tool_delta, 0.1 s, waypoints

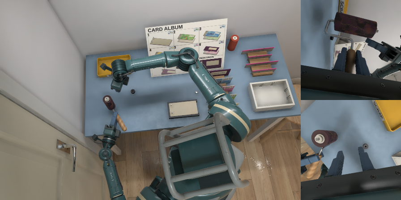R -244 1146 542, -19 98 5, 28 1 96, 36. L -269 1225 415, 21 2 98, 0 -100 2, 21. Base. Camera 2119, -7 93 37, 100 7 0

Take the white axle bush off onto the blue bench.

R523464487500501500500 L500501500500500500479 B500500500
